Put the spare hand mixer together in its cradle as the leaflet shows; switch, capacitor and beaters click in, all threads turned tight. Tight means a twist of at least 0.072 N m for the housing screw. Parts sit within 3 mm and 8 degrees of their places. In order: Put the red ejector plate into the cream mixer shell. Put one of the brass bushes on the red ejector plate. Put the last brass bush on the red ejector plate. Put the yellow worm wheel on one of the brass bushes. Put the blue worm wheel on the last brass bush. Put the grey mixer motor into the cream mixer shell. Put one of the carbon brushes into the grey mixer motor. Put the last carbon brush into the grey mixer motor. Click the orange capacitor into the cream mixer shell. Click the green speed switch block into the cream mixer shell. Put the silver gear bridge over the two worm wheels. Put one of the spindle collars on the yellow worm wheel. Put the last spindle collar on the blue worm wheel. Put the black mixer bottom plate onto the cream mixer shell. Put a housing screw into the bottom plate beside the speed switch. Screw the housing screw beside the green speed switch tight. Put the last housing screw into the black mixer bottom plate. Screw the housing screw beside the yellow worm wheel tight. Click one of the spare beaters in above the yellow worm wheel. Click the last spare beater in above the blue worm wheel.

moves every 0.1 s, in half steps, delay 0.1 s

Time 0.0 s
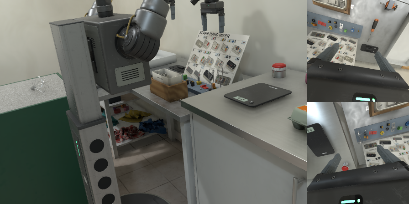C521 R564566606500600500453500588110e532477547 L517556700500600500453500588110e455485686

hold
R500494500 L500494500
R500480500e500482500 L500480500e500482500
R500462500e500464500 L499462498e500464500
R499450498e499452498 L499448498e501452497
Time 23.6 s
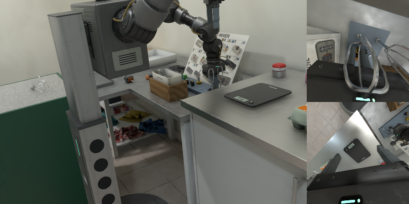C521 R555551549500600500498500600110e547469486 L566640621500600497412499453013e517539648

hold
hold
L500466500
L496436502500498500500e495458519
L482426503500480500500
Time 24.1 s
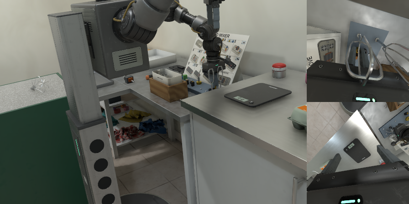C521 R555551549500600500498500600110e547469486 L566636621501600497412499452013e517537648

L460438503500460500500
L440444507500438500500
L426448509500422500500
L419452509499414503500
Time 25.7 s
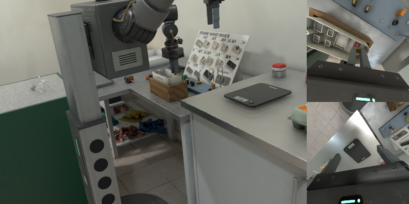C521 R555551549500600500498500600110e547469486 L517616627503600501569499427013e502519678

Le502508499
hold
L499500498
hold
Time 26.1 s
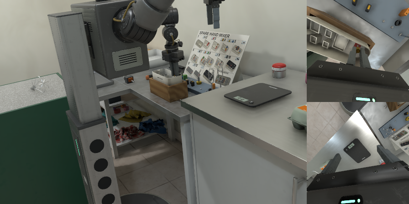C521 R555551549500600500498500600110e547469486 L517619627503600501569499427013e503522678

hold
L500502500499500503500
L500506500
L500508500
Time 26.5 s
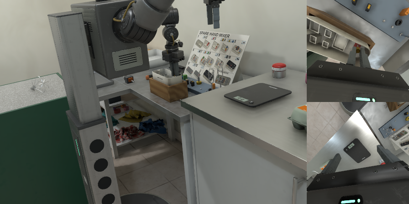C521 R555551549500600500498500600110e547469486 L517619627502600501569499427013e503522678

L500510500
L500512500
L500512500
L500512500
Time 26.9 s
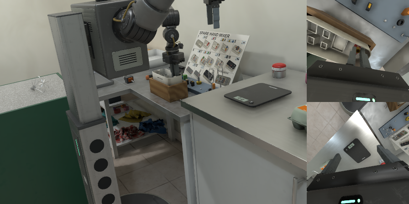C521 R555551549500600500498500600110e547469486 L517622627502600501569500427013e504524678

L500512500
L500512500
L500512500
L500512500
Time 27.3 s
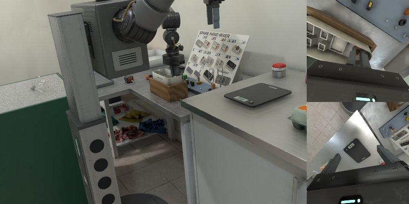C521 R555551549500600500498500600110e547469486 L517624627502600501569499427013e504527678

L498510501
L498510501
L498512501
L500510500
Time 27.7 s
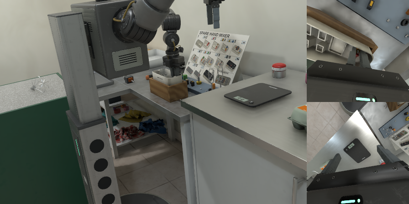C521 R555551549500600500498500600110e547469486 L517627627502600501569499427013e504529678

L500500500
hold
hold
hold
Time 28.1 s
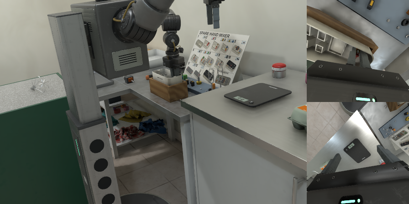C521 R555551549500600500498500600110e547469486 L517627627502600501569499427013e504529678

hold
hold
L500500500500500500510
L500500500500500500504
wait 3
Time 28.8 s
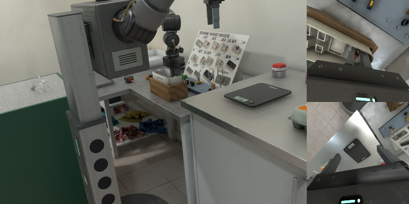C521 R555551549500600500498500600110e547469486 L517627627502600501569499427017e504529678

L500486500
L500466500
L500450500
L500446500
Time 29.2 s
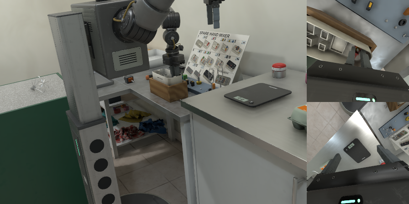C521 R555551549500600500498500600110e547469486 L517623627502600501569499427017e504527678

L507442506
L522434517500500500505
L545450536
L568482554499500503500
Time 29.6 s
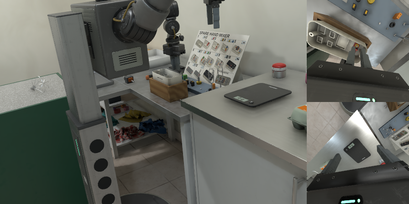C521 R555551549500600500498500600110e547469486 L520610629502600501569499427017e501517680

L581516566e492512516
L581540566e502524506
L578556563500500500500
L574564558
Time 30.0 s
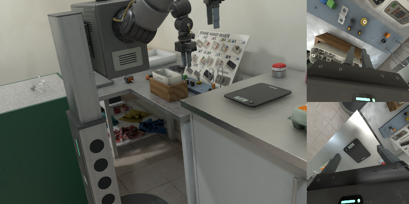C521 R555551549500600500498500600110e547469486 L536614642500600500569500427022e499518683

L564564551500500500500
L553560541
L535542527
L515520511
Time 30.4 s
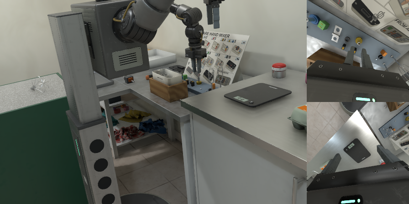C521 R555551549500600500498500600110e547469486 L548626651499600500569500427022e502527681

hold
L497500499
hold
L500506500
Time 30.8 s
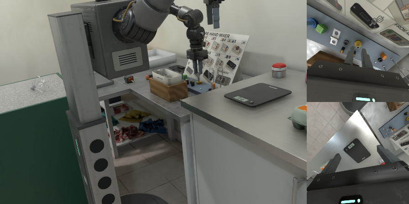C521 R555551549500600500498500600110e547469486 L549627652500600500569500427022e503529680

L499522498
L499536498
L499542498
L500536500
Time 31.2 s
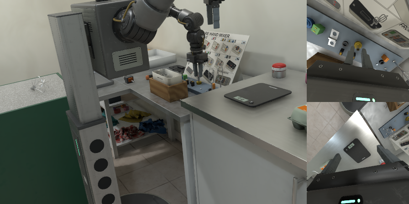C521 R555551549500600500498500600110e547469486 L549632652500600500569500427022e503532680

L500522500
hold
hold
L500498500500502500478
hold
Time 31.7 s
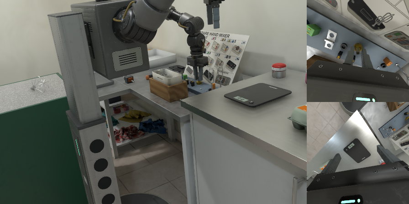C521 R555551549500600500498500600110e547469486 L549636652500600500569500427022e504536679

L500500500500500500500
hold
hold
hold
hold
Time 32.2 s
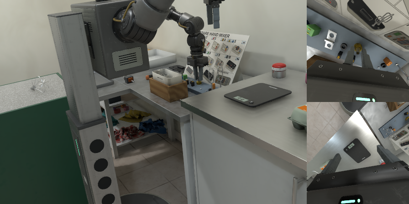C521 R555551549500600500498500600110e547469486 L549636652500600500568500427020e504536679

hold
hold
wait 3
L500472500
L495444498
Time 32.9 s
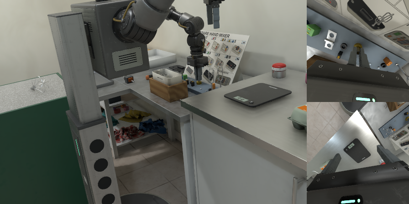C521 R555551549500600500498500600110e547469486 L549636652500600500568500427009e504536679

L475424482
L453420465e482436514
L438416454
L429418449
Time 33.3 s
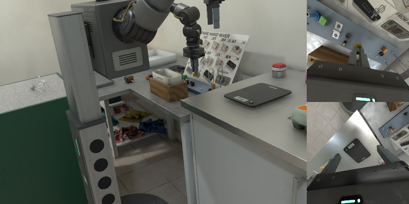C521 R555551549500600500498500600110e547469486 L543621647501600500568500427009e501526682

L421428444
L416442437
L410466433
L405492431e511488480
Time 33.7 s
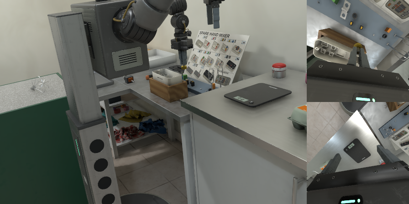C521 R555551549500600500498500600110e547469486 L527607636501600500568500427009e498515684

L410514433e522502474
L424528442e528518469
L450542462e527534472
L475544482
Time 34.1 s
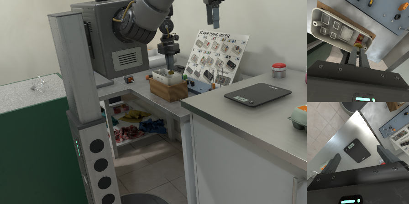C521 R555551549500600500498500600110e547469486 L511610623501600500568500427009e501515679

L491532495
hold
hold
hold
